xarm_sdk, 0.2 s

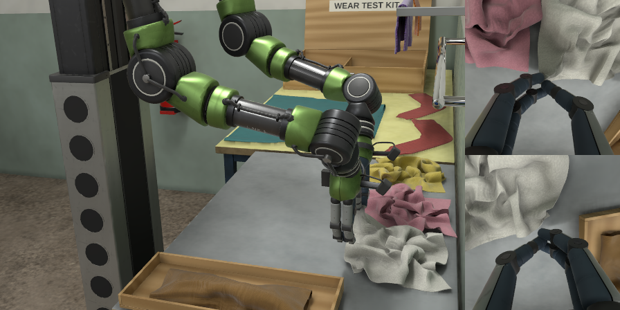R 495 -179 872, 2 0 -100, -11 -99 0, 0, tips 0 -1 144, 12 2 146, -12 1 146. L 498 -20 872, 1 0 -100, 2 -100 0, 0, tips 0 7 145, 12 -6 147, -12 3 145. Base. Camera 628 -1185 1405, -32 89 -34, 95 32 -5
right.set_servo_cartesian([494.9, -179.0, 871.6, -179.8, -1.0, -6.2])
right.set_gripper_position(0)
right.move_thumb(0.0, -1.2, 144.1)
right.move_index(11.5, 1.7, 145.6)
right.move_middle(-11.5, 0.5, 146.4)
left.set_servo_cartesian([498.5, -19.9, 872.1, 179.7, -0.8, 1.0])
left.set_gripper_position(0)
left.move_thumb(0.0, 6.8, 144.8)
left.move_index(11.5, -6.0, 146.7)
left.move_middle(-11.5, 2.8, 145.0)
base.move(0.0, 0.0, 0.0)

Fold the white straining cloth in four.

right.set_servo_cartesian([480.0, -183.4, 898.9, -179.7, -1.9, -3.2])
right.move_thumb(0.0, -5.4, 145.2)
right.move_index(11.5, 3.7, 146.6)
right.move_middle(-11.5, 3.5, 146.4)
left.set_servo_cartesian([482.6, -12.3, 899.4, 179.7, -1.8, 0.0])
left.move_thumb(0.0, -14.1, 133.5)
left.move_index(11.5, 12.4, 138.0)
left.move_middle(-11.5, 16.6, 137.0)
base.move(0.2, 0.0, 0.0)
